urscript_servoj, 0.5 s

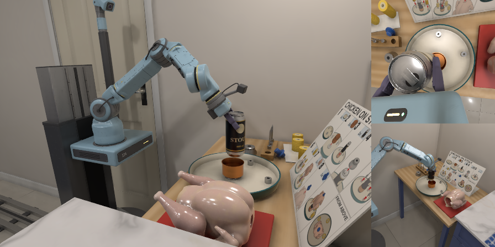R joints -16 51 -55 84 66 60 88, 735 -122 194, 60 11 -80, 17 -99 -1, 66. Torso joints 472. Base. Camera 899 -835 401, -42 87 -26, 91 42 -5
servoj([-0.2777, 0.8826, -0.9528, 1.4682, 1.1554, 1.0545, 1.5371])
rq_move(22)
set_torso([0.472])
set_base([0.000, 0.000, 0.0000])

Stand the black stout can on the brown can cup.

servoj([-0.2236, 0.9147, -0.9452, 1.4576, 1.1760, 1.0788, 1.4769])
rq_move(39)
